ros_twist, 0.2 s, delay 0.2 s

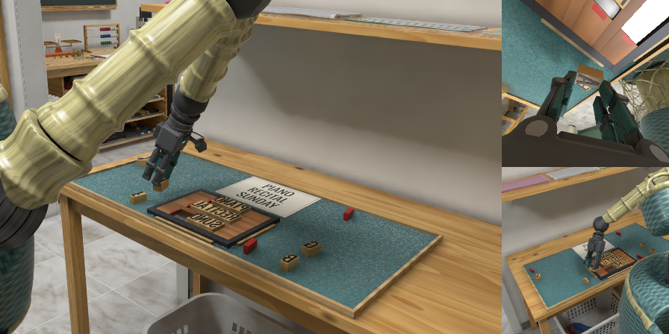R 567 43 103, -18 38 -91, -90 -44 -1, 41. Camera -206 -1054 601, 67 66 -34, 71 -70 4

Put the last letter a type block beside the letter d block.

twist: {linear: {x: -0.009, y: -0.077, z: 0.000}, angular: {x: 0.04, y: -0.02, z: 1.47}}
gripper: {position: 0.031}
